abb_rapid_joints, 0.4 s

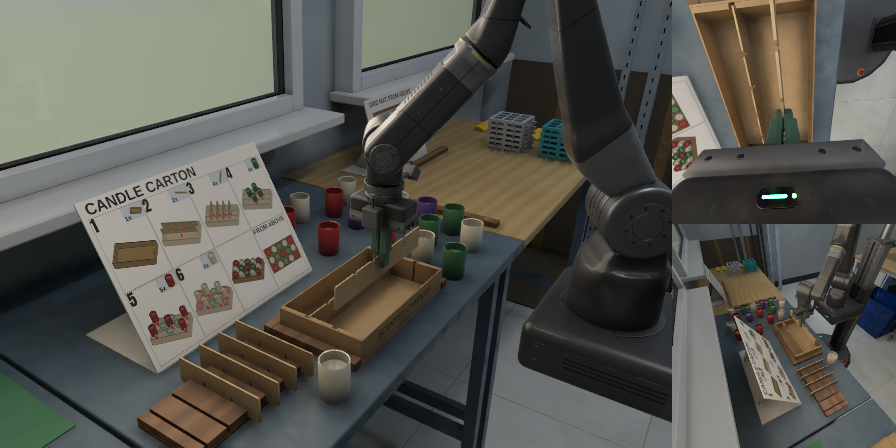R joints -30 33 106 0 41 119, 433 137 119, 0 0 -100, -100 -1 0, 2. Torso joints 482. Base. Camera -53 966 625, 53 -74 -41, -81 -58 1
MoveAbsJ [-29.7,33.4,106.1,-0.2,40.5,119.2], vmax, fine, tool0;
g_MoveTo 1.8;
Set_torso [481.6];
Set_base [0.0,0.0,0.0];

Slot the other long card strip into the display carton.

MoveAbsJ [-29.7,37.2,106.7,-0.2,36.0,119.3], vmax, fine, tool0;
g_MoveTo 0.0;
Set_base [0.0,-0.2,0.0];
